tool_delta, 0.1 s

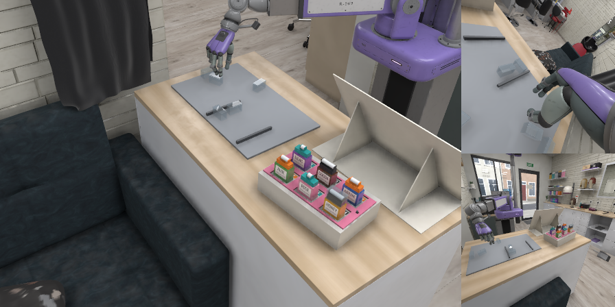R -20 885 1474, 0 100 -1, -57 0 -82, 36, tips 15 22 122, 24 73 123, 7 72 123, -9 31 78, -18 32 70. Base. Camera 1869, 1 65 76, 100 -1 0

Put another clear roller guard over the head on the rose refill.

R458474509501500498499t500500500i500500500m500500500r500500500l501501500 B500500500
